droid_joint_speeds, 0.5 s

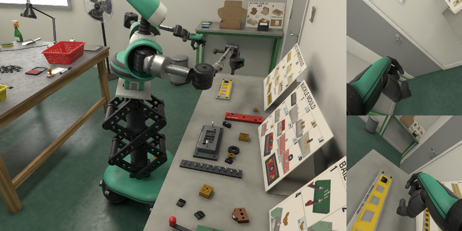R joints 90 33 -77 92 82 -54 -6, 573 16 114, 13 6 -99, 46 88 12, 19, tips 17 23 106, 17 71 108, 6 43 74, -9 40 66, -21 39 60. L joints 79 117 -80 133 38 -34 51, 442 468 129, 37 24 -90, -92 -4 -39, 14, tips 17 -27 106, 17 -67 108, 6 -44 74, -10 -40 66, -21 -39 60. Torso joints 221. Base. Camera 92 -1482 731, 7 86 -51, 100 -8 -1

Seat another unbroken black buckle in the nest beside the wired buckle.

[-0.09, 0.73, 0.08, 0.44, -0.12, 0.05, 0.21, 0.80, 0.000, 0.000, 0.000, 0.000, 0.000, 0.000, 0.000, 0.000, 0.000, 0.000, 0.000, 0.000, 0.000, 0.000, 0.000, 0.00, 0.00, -0.01, 0.00, -0.01, 0.00, 0.01, 0.86, 0.000, 0.000, 0.000, 0.000, 0.000, 0.000, 0.000, 0.000, 0.000, 0.000, 0.000, 0.000, 0.000, 0.000, 0.000, 0.003, 0.000, 0.000, 0.000]
